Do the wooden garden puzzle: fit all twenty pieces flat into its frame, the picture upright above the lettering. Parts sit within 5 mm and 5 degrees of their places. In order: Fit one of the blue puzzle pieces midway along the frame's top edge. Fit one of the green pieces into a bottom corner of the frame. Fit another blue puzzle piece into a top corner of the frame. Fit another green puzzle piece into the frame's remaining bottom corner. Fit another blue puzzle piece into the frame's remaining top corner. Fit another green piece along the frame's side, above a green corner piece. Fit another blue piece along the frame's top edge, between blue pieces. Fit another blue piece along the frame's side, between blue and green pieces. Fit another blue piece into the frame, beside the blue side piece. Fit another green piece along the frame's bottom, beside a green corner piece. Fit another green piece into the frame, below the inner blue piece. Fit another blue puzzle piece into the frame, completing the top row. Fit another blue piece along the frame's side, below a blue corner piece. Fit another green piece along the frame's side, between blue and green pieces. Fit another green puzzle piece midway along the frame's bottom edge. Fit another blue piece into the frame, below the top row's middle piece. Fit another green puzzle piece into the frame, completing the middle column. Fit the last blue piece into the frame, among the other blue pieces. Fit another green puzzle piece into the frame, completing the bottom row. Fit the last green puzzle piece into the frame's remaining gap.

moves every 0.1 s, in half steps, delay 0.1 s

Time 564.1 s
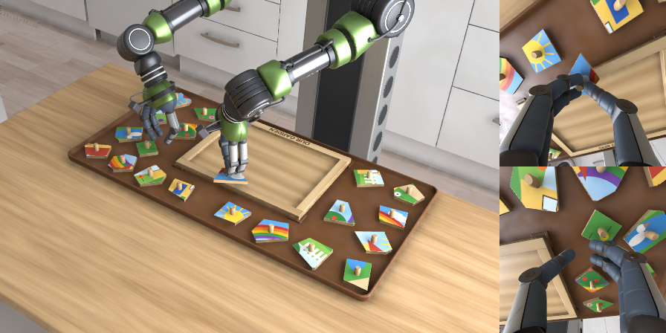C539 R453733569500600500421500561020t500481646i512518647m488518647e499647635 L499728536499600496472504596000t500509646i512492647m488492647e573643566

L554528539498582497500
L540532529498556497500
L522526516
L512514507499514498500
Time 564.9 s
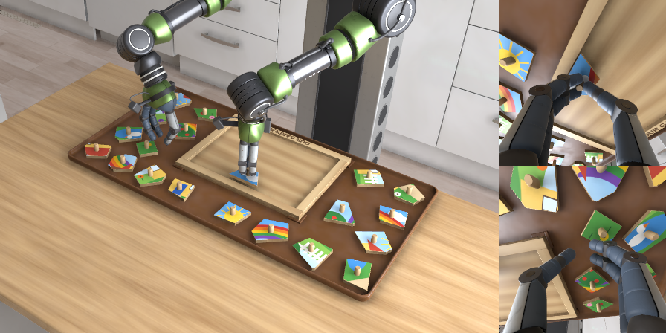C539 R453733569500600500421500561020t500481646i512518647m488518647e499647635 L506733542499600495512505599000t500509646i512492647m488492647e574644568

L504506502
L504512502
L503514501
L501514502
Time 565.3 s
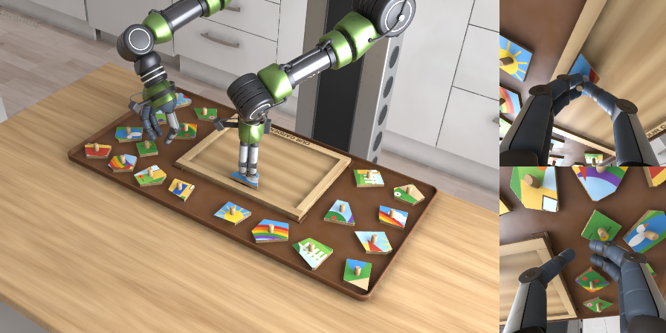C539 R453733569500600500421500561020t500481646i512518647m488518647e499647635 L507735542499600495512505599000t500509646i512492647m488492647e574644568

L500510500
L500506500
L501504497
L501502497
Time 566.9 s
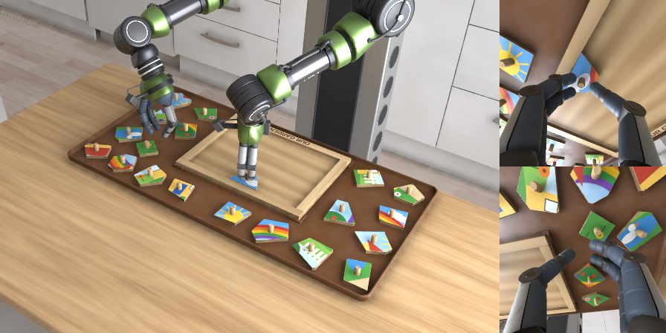C539 R451728569500600500421500561020t500481646i512518647m488518647e499647636 L506732541499600495510505599020t500519646i512482646m488482647e574644568

R481498500 L486468449504448502500
R479498501 L478482426504424502500
R479498501 L471492404506404501500
R479500501 L468498395506392501500
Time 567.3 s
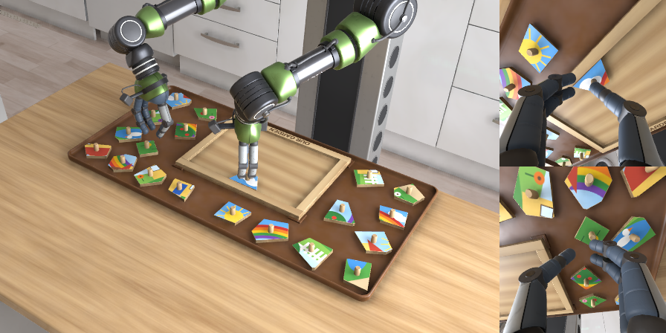C539 R448728569500600500421500561020t500481646i512518647m488518647e497647634 L503728531499600497476503597020t500519646i512482646m488482647e574643564

R482504502 L468502395506390501500
R485510503 L473510406506398501500
R489520502 L479520428504422502500
R492526503 L487526451501446502500
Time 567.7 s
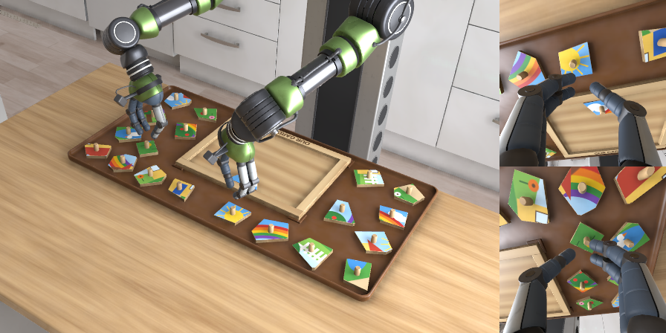C539 R445730569500600500421500561020t500481646i512518647m488518647e495647632 L498730516501600500428500570020t500519646i512482646m488482647e570640557

R496522500 L495522474
L498512489498486501500
R500504500 L501506497
hold
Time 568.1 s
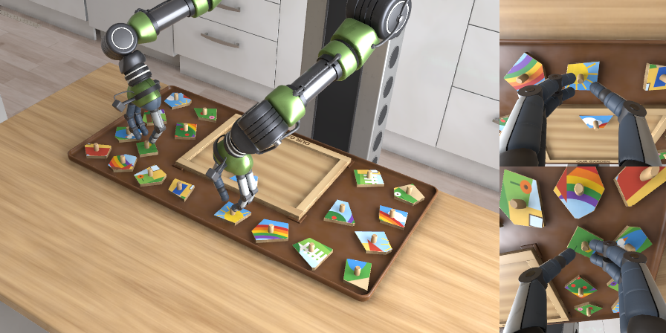C539 R444733569500600500421500561020t500481646i512518647m488518647e493647631 L498733512500600500420500560020t500519646i512482646m488482647e569639555

hold
hold
R501514502t500504500i500496500m500496500
R502526503t500505500i500495500m500495500
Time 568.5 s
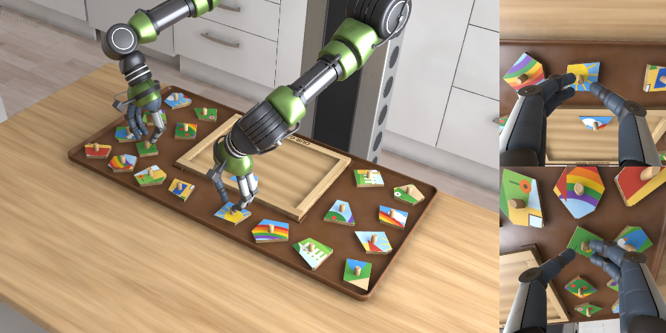C539 R444733569500600500421500561019t500482646i512517647m488517647e493647631 L498733512500600500420500560020t500519646i512482646m488482647e569639555

R502530503t500505500i500495500m500495500
R502524503t500505500i500495500m500495500
R503514501t500505500i500495500m500495500
Rt500505500i500495500m500495500
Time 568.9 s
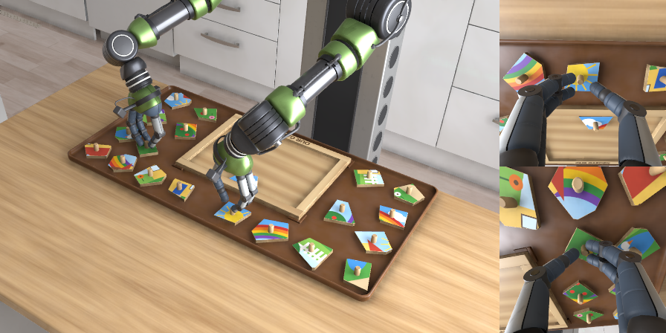C539 R444737570500600500421500561006t500488646i512511647m488511647e492646630 L498733512500600500420500560020t500519646i512482646m488482647e569639555

Rt500505500i500494500m500494500
Rt500501500i500494500m500494500
Rt500503499i500498499m500498499
R501498502t500503498
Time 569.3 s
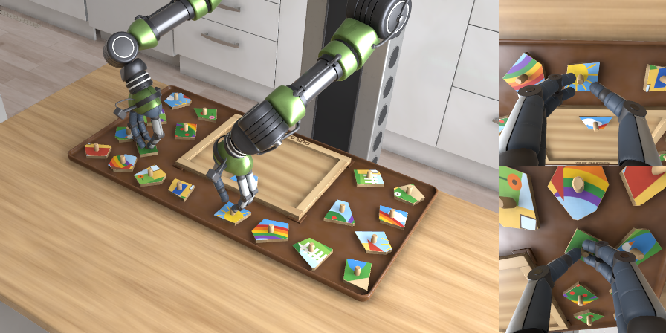C539 R444738569500600500421500561001t500490646i512508648m488508648e492646630 L498733512500600500420500560020t500519646i512482646m488482647e569639555

R501484502i500499498m500499498
R501466502
R501444502
R503436501
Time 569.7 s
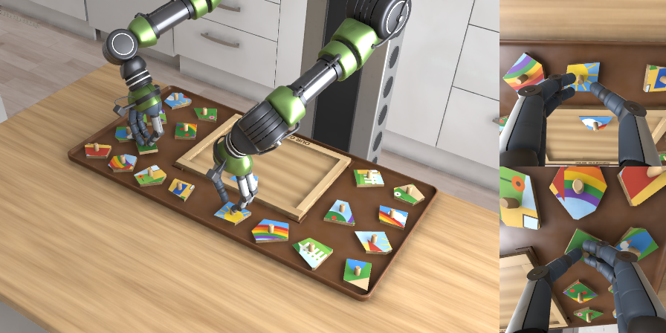C539 R444734569500600500421500561001t500491645i512509647m488509647e493647631 L498733512500600500420500560020t500519646i512482646m488482647e569639555

R504448502
R503468501
hold
hold
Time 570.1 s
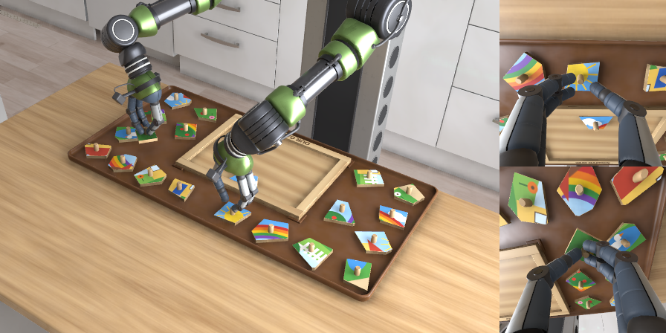C539 R444727570500600500421500561001t500491645i512509647m488509647e495647633 L498733512500600500420500560020t500519646i512482646m488482647e569639555

hold
R501498502
R504498502500498500500
R514496507494480506500
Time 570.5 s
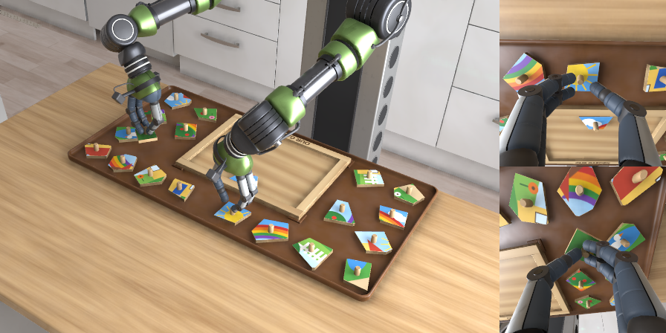C539 R444727569500600500421500561001t500491645i512509647m488509647e495647633 L498733512500600500420500560020t500519646i512482646m488482647e569639555

R530492514489458512500
R547490522484428520500
R557486525481404526500
R563490528487384525500
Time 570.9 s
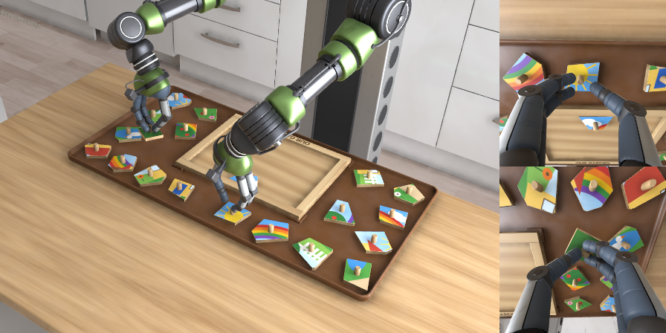C539 R449726572492599491406496534001t500491645i512509647m488509647e501647637 L498733512500600500420500560020t500519646i512482646m488482647e569639555

R567492530495372522500
R569496529505366518500
R569498529509366518500
R569498529512366518500
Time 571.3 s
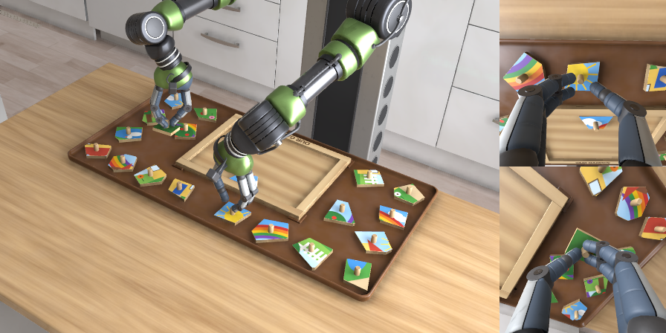C539 R460725576489598483407484466001t500491645i512509647m488509647e505647642 L498733512500600500420500560020t500519646i512482646m488482647e569639555

R569498529512366518500
R570498531512364518500
R570498531511364517500
R570498531509364518500
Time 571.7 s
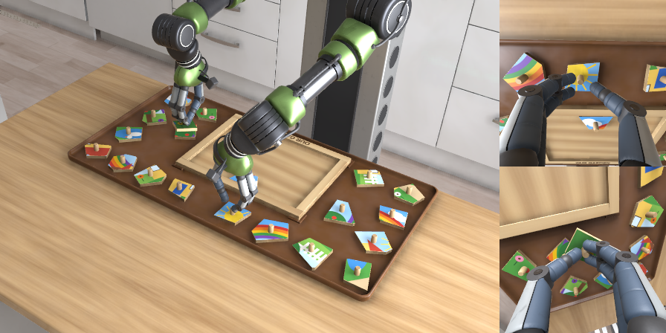C539 R470725581492598482456480412001t500491645i512509647m488509647e508647649 L498733512500600500420500560020t500519646i512482646m488482647e569639555

R569498529509366518500
R569500529507366519500
R569500529507366519500
R568500532505364518500
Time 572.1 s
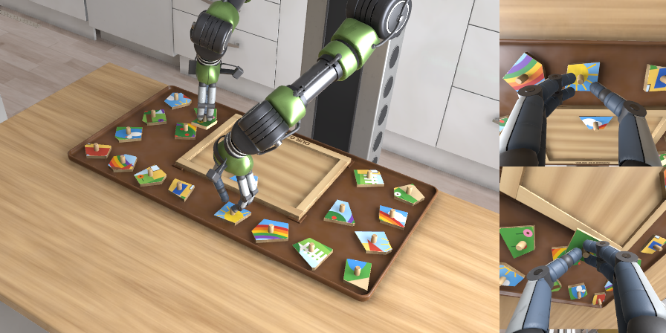C539 R481725585495598482528484405001t500491645i512509647m488509647e507645660 L498733512500600500420500560020t500519646i512482646m488482647e569639555

R568498532504364517500
R567500530505364516500
R566504529510366512500
R562516526517374508500
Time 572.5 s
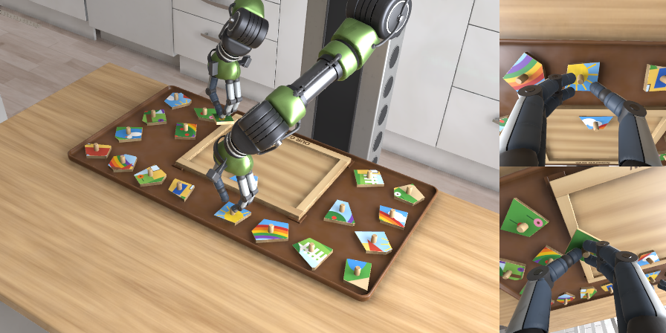C539 R492726590500599483586491449001t500491645i512509647m488509647e499641672 L498733512500600500420500560020t500519646i512482646m488482647e569639555

R556530524524390504500
R545538518524416501500
R535540513521444499500
R522528508513470499500
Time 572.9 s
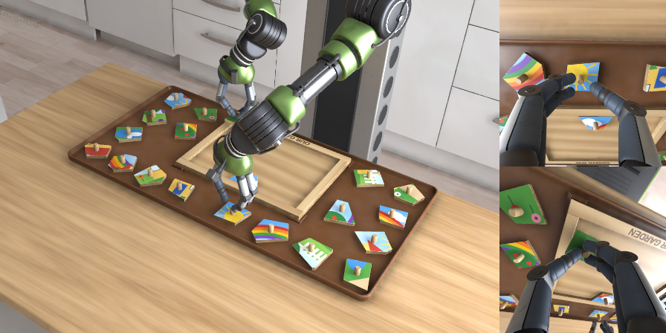C539 R499731594504600497600496498001t500491645i512509647m488509647e493641671 L498733512500600500420500560020t500519646i512482646m488482647e569639555

R512516504
hold
hold
hold
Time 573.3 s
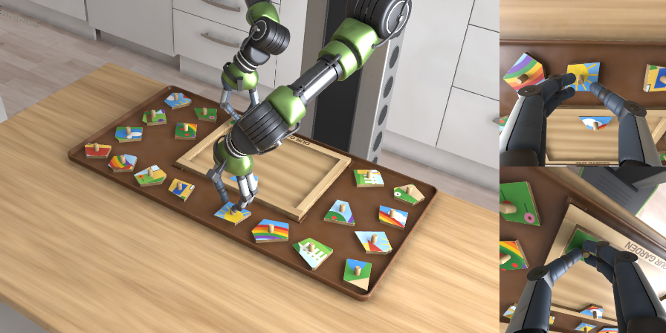C539 R500733594504600500600496503001t500491645i512509647m488509647e493641670 L498733512500600500420500560020t500519646i512482646m488482647e569639555

R504500502 L501512502t500495500i500504500m500504500
R504502502 L501524502m500505500
R502504503502500499500 L501528502t500494500i500505500m500505500
R501508502 L500522500t500494500i500505500m500505500
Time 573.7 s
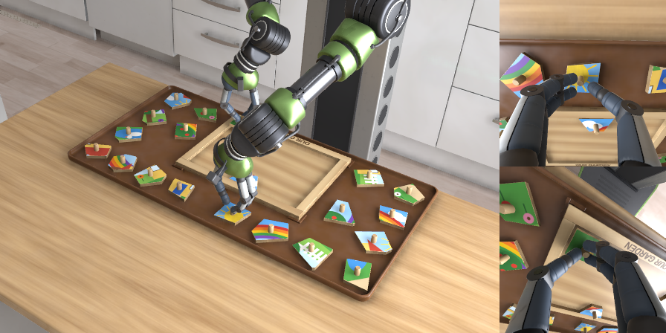C539 R501733594504600500600496503001t500491645i512509647m488509647e493642670 L498736512500600500420500560012t500514646i512485646m488486647e567638554

R501510502 L501514502t500494500i500505500m500505500
R503514501 L503506501t500494500i500505500m500505500
R502512503 Lt500494500i500505500m500505500
R502510503 Lt500500499i500499500m500505500
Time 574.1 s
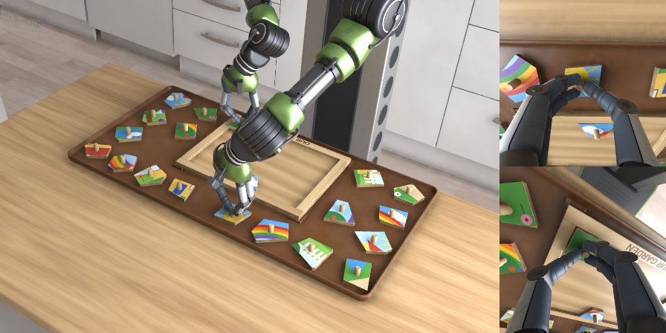C539 R501735594505600501600495503001t500491645i512509647m488509647e493642669 L498738512500600500420500560002t500509646i512490647m488490647e566638553

R500506504 Lt500497498i500501499m500501499
L501498502t500495498i500503499m500502499
R500502504 L501482502m500501499
L501466502t500496499
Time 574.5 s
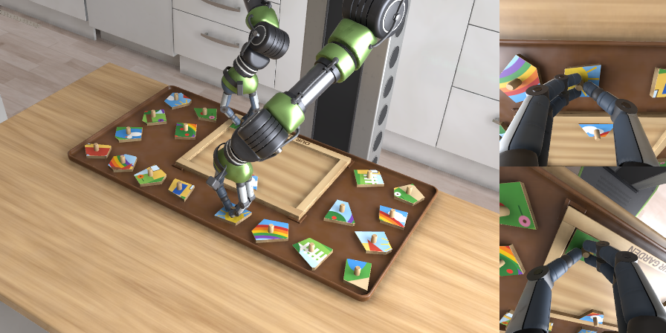C539 R501736595505600501600495503001t500491645i512509647m488509647e493642669 L498737512500600500420500560001t500508646i512489647m488491647e566638553

L501446502m500502499
R502502503 L501436502
L501448502
L503468501
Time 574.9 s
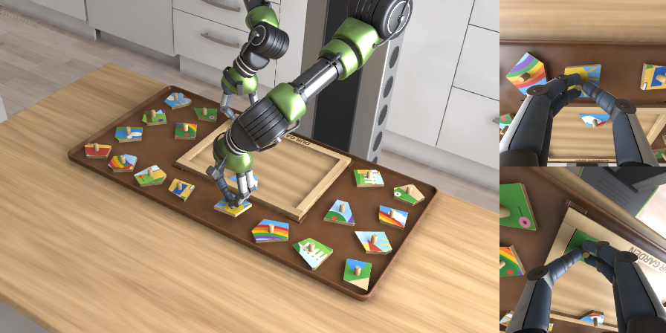C539 R501736595505600501600495503001t500491645i512509646m488509646e493642669 L497729512500600500420500560001t500508646i512489647m488491647e570640557

R501500502
hold
hold
hold
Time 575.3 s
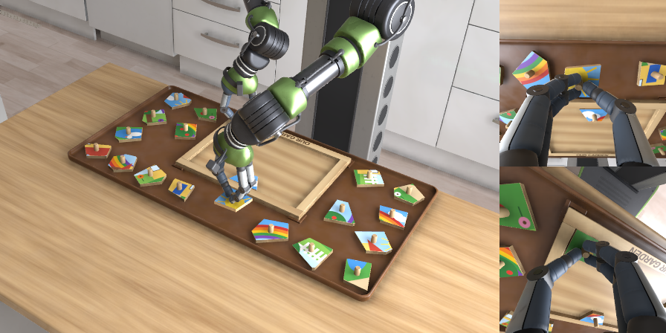C539 R501736595505600501600495503001t500491645i512509646m488509646e493642669 L498727512500600500420500560001t500508646i512489647m488491647e571640557

hold
L504498502500520500500
Rt500499500i500501500m500501500 L507500500500542500500
Rt500494500i500506500m500506500 L509500499500574500500
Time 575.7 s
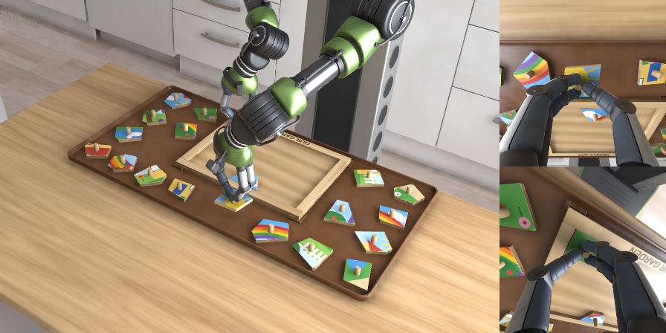C539 R501736595505600501600495503001t500490645i512509646m488509646e493642669 L498727512500600500425500566001t500508646i512489647m488491647e570640556

R501496502t500491500i500509500m500509500 L511498495501600502500
R501480502t500492500i500508500m500508500 L520498501503620501500
R500462500498502501500 L530496507503632501500
R494452506500512500500 L541498516503636501500
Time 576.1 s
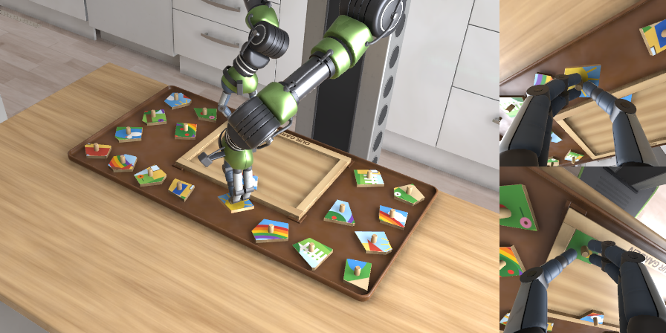C539 R500734595505600501600495503018t500482645i512517646m488517646e493641670 L500728512499600500474500596001t500508646i512489647m488491647e562635549

R486454511501526502500 L548496519503640501500
R474468522501548502500 L551496524503640501500
R464482526502566503500 L553496523503640501500
R456494531502582503500 L553498523501640502500
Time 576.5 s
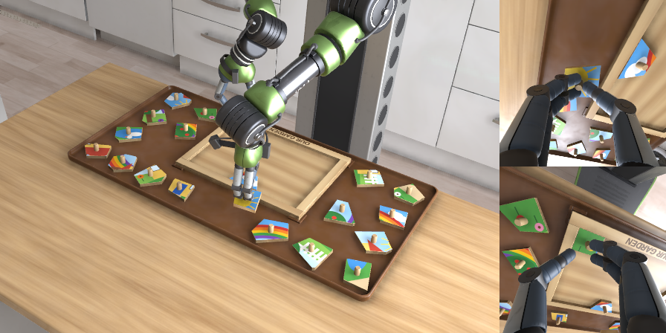C539 R497728598504600500598496483020t500481645i512518646m488518647e495641673 L508727515498600501547500588001t500508646i512489647m488491647e559634549

R451498534502590503500 L552498521500640500500
R446498537503596505500 L555500522498640501500
R447498539505598504500 L555498522498640501500
R445498540505598504500 L560498526499640503500
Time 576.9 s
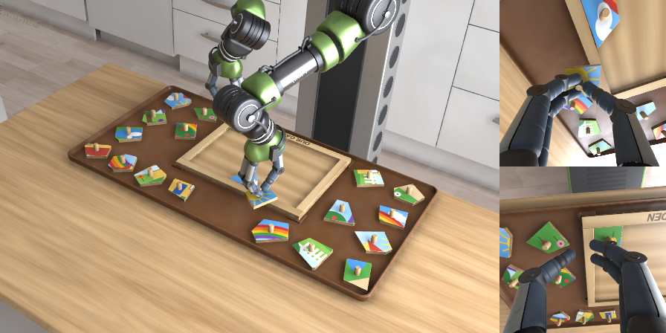C539 R488728603503600500578498437020t500481645i512518646m488518647e503641673 L515727518498600503595501532001t500508646i512489647m488491647e565639558

R447500539502598503500 L564500530499640503500
R450504537502592503500 L569506534499630503500
R454510532500584504500 L569516537498614501500
R464520526502566503500 L562526534498584501500
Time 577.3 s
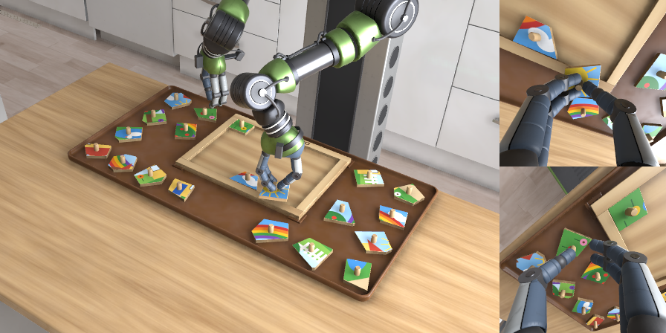C539 R480729608501600500537499407020t500481645i512518646m488518647e513642668 L525728523498600504593503462001t500508646i512489647m488491647e580645571

R473528520502546503500 L549532528498556501500
R484524513501526502500 L531526518498530501500
hold
R498506504
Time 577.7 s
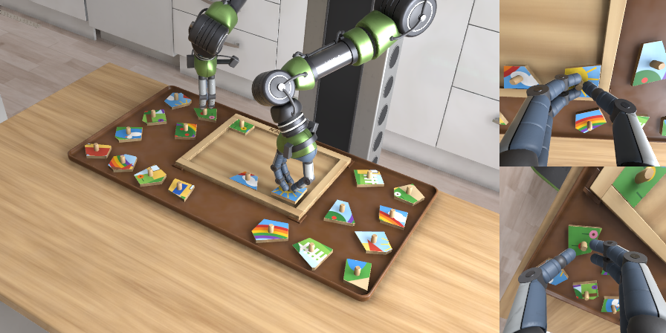C539 R477732611500600500518500402020t500481645i512518646m488518647e515643664 L531733527499600504581503441001t500508646i512489647m488491647e587647576

hold
hold
hold
R501512502t500503500i500496500m500496500 L503500501501500502500
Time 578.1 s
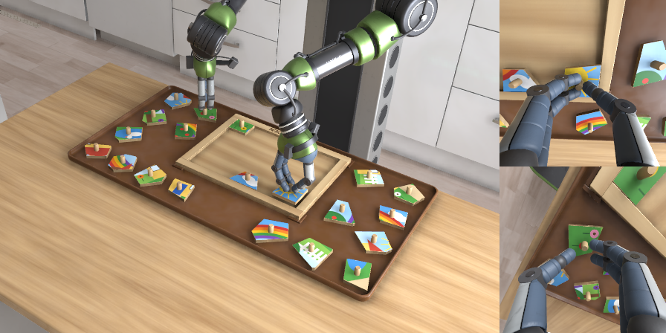C539 R476733611500600500517500401020t500481645i512518646m488518647e515643664 L531733527499600504580503440001t500508646i512489647m488491647e588647576

R501524502t500504500i500495500m500495500 L503502501
R501530502t500504500m500495500 L503504501
R500524500t500504500i500495500m500495500 L501506502
R500516500t500504500i500495500m500495500 L501508502
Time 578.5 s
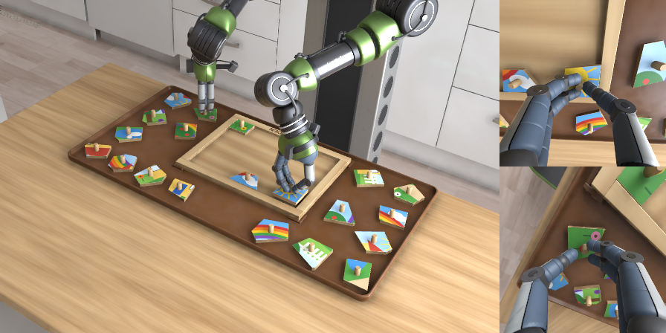C539 R476737611500600500517500402010t500485645i512513646m488513647e515643663 L531733527498600504580504440001t500508646i512489647m488491647e588647576

Rt500504500i500495500m500495500 L501512502
Rt500504500i500495500m500495500 L503512501
Rt500504500i500495500m500495500 L502510499
Rt500501500i500499500m500499500
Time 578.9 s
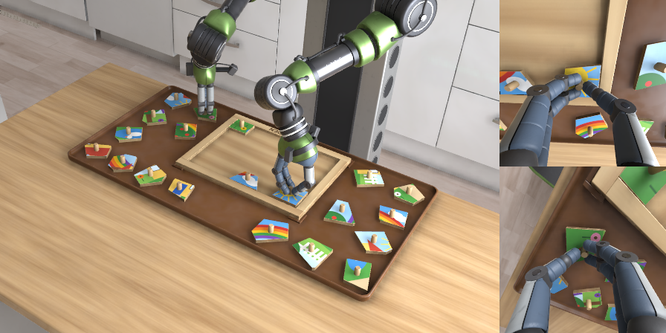C539 R476738611500600500517500402002t500489646i512508647m488508647e515644662 L531735527498600504580504440001t500508646i512489647m488491647e587647576

R501496502t500502499i500499499m500499499 L501502497
R501482502 L502500496
R501466502t500504499i500497499m500496499
R501446502 L503502498
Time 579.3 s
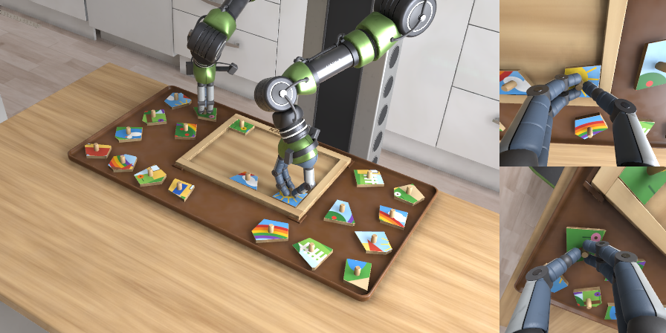C539 R476736611500600500517500402002t500489645i512508647m488508647e515643663 L531736526498600504580504440001t500508646i512489647m488491647e587647575

R501436502
R501448502
L501500502
hold
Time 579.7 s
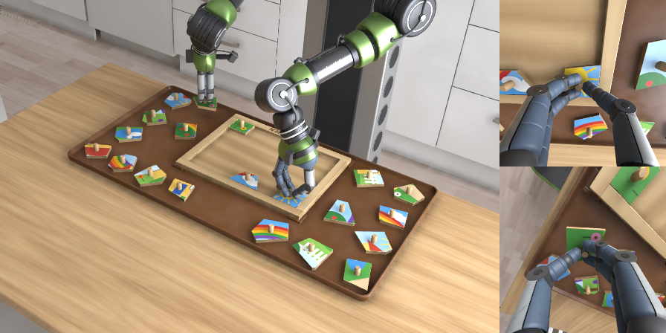C539 R476728611500600500517500402001t500490646i512508647m488507647e516642666 L532736526498600504580504440001t500508646i512489647m488491647e587647575

hold
hold
R523496488493506504500
R546492472485510510500 Lt500500499i500500499m500500499
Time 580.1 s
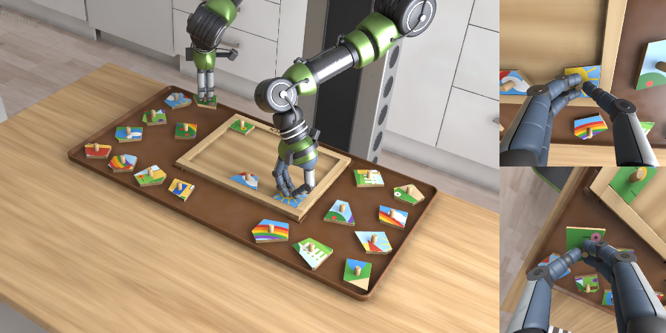C539 R477727611500600499517500401001t500490646i512508647m488507647e516642666 L532736526498600504580504440000t500508646i512489647m488491647e587647575

R573490458475516509500 Lt500507500i500496500m500495500
R591488449468518506500 L501496502t500511500i500493500m500492500
R601490439468520499500 L501480502t500510500i500493500m500492500
R610492434475522490500 L503462501m500494500
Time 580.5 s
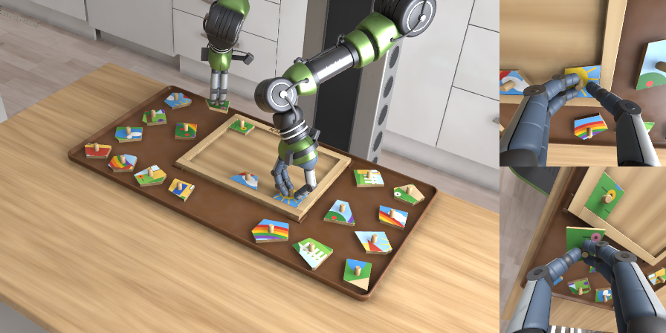C539 R489726603494599486508486401001t500490646i512508647m488507647e509640674 L532736526498600504580504440016t500517646i512484647m488484647e587647575

R614496429485522484500 L513454499500492500500m500497500
R614496426491522479500 L530456495501482497500m500499500
R616498425497522481500 L559470488501470497500
R616498425500522481500 L586482482499460498500
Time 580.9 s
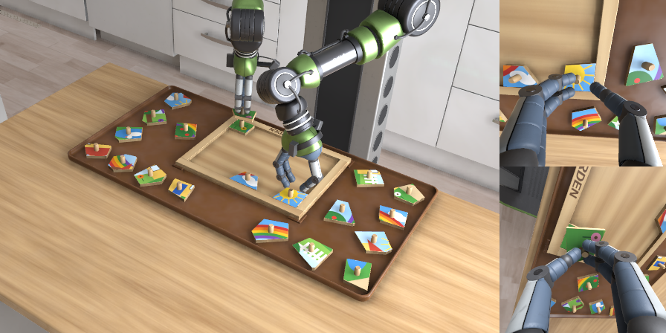C539 R506725592500598479495479402001t500490646i512508647m488507647e501643669 L535729525499600504584503446020t500519645i512482647m488482647e590647577

R616498425501522483500 L612492478499452498500
R616498425502522484500 L630498476498446497500
R616498425502524484500 L637500473498444497500
R616498425503524486500 L640500474497442495500
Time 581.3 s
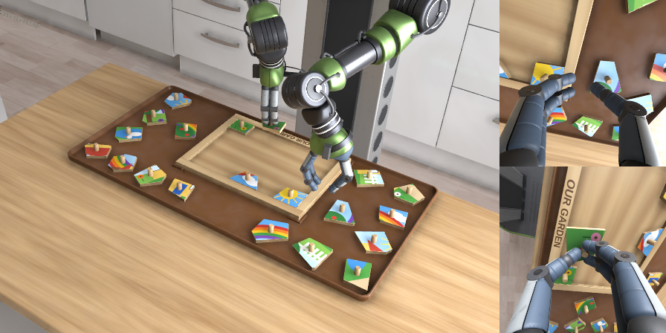C539 R524725580505598480482481404001t500490646i512508647m488507647e498646656 L553728521498600503596503471021t500519645i512482647m488482647e597647582

R616500425506524491500 L642500473495442496500
R616504425512522497500 L640500474495444496500
R609518430520522501500 L631504475496446498500
R598530434523520506500 L617510479498450497500
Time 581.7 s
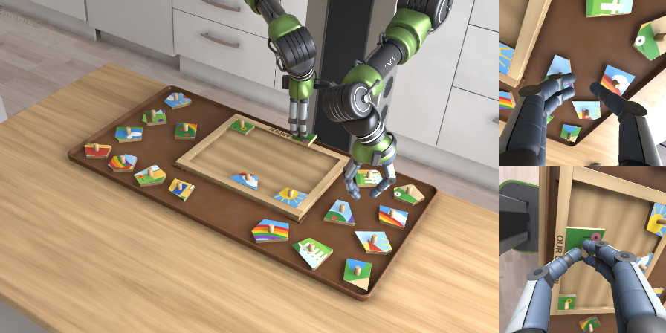C539 R542726569505599484469486406001t500490646i512508647m488507647e503647638 L575728517499600501600501502021t500519645i512482647m488482647e600647587

R574538452524518508500 L587520484498458497500
R550536467520514509500 L558528491498468497500
R526526485513508506500 L530524495
R511514495507504503500 L513514499499490498500
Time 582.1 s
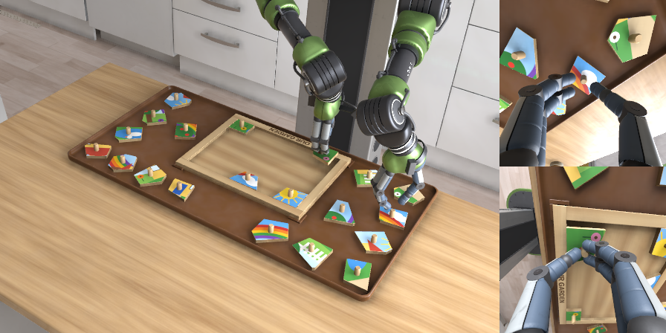C539 R552732562499600496462496408001t500490646i512508647m488507647e511645622 L587732515499600501598500521021t500519645i512482647m488482647e599647587

R503504501
hold
L499498503
hold
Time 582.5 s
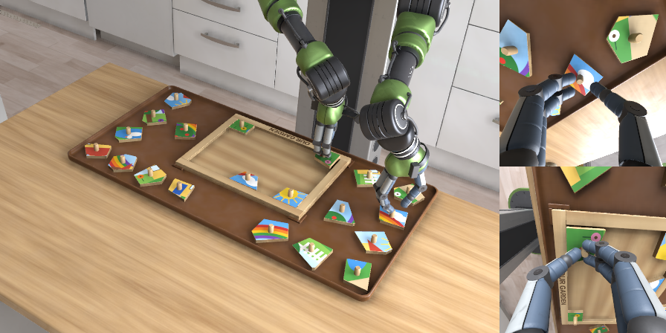C539 R552733562498600497461497408001t500490646i512508647m488507647e511645620 L588733515500600500597500523021t500519645i512482647m488482647e599647587

hold
hold
R499500503
L498498504
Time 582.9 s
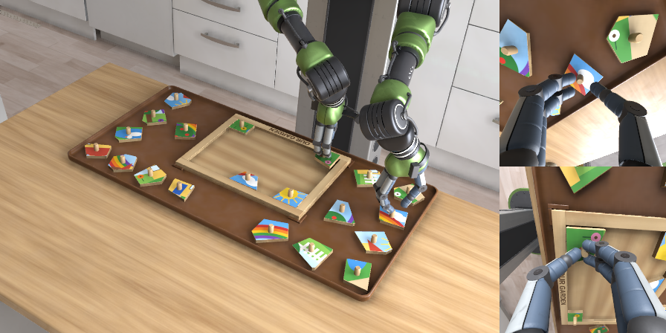C539 R552733562498600497461497408001t500490646i512508647m488507647e511645620 L587733515500600500597500523021t500519645i512482647m488482647e599647587

hold
R499500503
hold
hold
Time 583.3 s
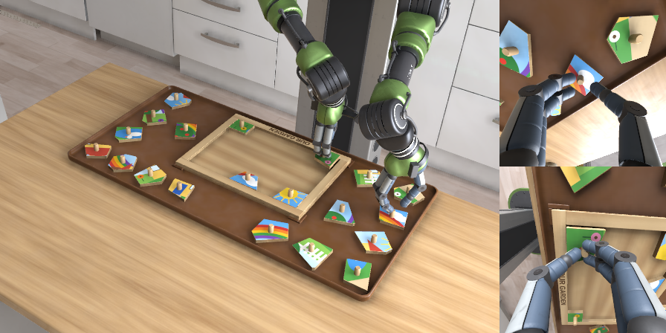C539 R552733562498600497461496408001t500490646i512508647m488507647e511645620 L587733515500600500597500523021t500519645i512482647m488482647e599647587

R499500503 L501512502t500495500i500506500m500505500
R498502504 L500524500
R498504504 L500530500t500495500i500506500m500505500
R498508504 L500526500t500495500i500506500m500505500
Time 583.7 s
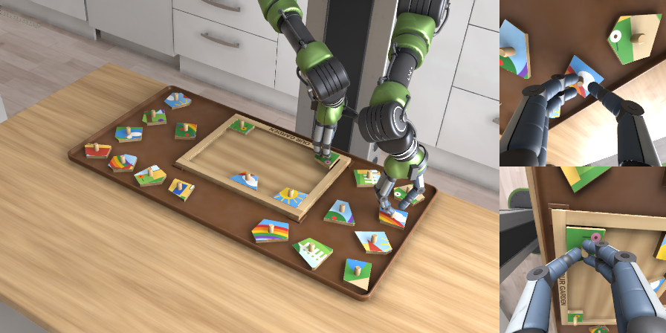C539 R552733562498600497461496408001t500490646i512508647m488507647e511645620 L587736515500600500597500523011t500515645i512487647m488486647e598647585

R499510503 Lt500495500i500506500m500505500
R499512503 Lt500495500i500506500m500505500
R501512502 Lt500495500i500506499m500505500
R501510502 L499500503t500499499i500502499m500501499
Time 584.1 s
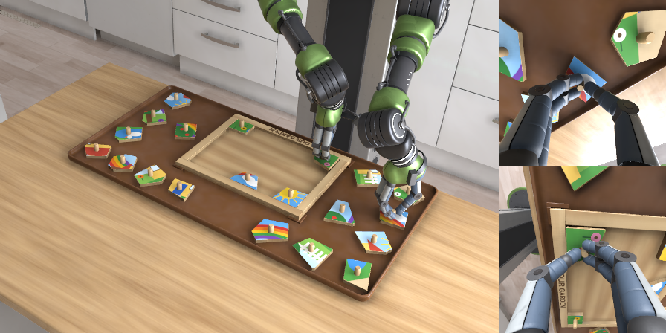C539 R552735562498600497461497408001t500490646i512508647m488507647e512645620 L587738515500600500597500523002t500510646i512492647m488491647e598647585

R504506502 Lt500498499i500503499m500502499
L499496503
R504502502 L499482503t500496499i500503499m500503499
L499466503
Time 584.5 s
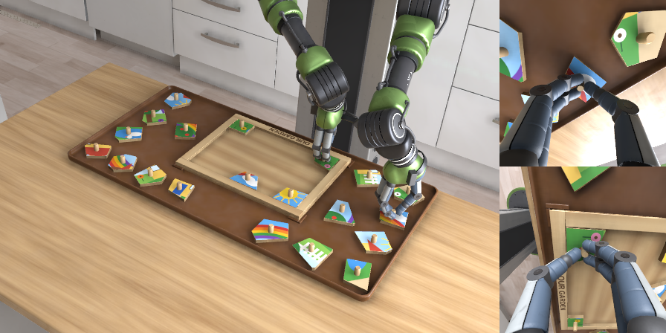C539 R552736562498600497461497408001t500490646i512508647m488507647e512645619 L587737515500600500597500523001t500510646i512493647m488491647e598647585

R502502503 L499446503
L499436503
L499448503
L501468502
